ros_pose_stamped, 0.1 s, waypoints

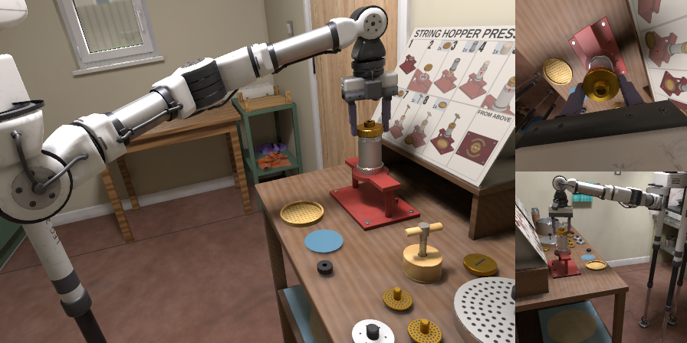R 850 277 204, 0 0 -100, 100 -9 0, 59. Base. Camera 593 -474 467, -2 92 -40, 99 -5 -15
pose: {position: {x: 0.8500, y: 0.2770, z: 0.2043}, orientation: {x: 0.737, y: 0.676, z: 0.000, w: 0.002}}
gripper: {position: 0.0595}
base: {forward: 0.0000, left: 0.0000, turn_left: 0.000}

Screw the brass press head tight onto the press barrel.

pose: {position: {x: 0.8497, y: 0.2775, z: 0.1934}, orientation: {x: 0.737, y: 0.676, z: 0.001, w: 0.002}}
gripper: {position: 0.0496}
base: {forward: -0.0003, left: 0.0000, turn_left: 0.000}
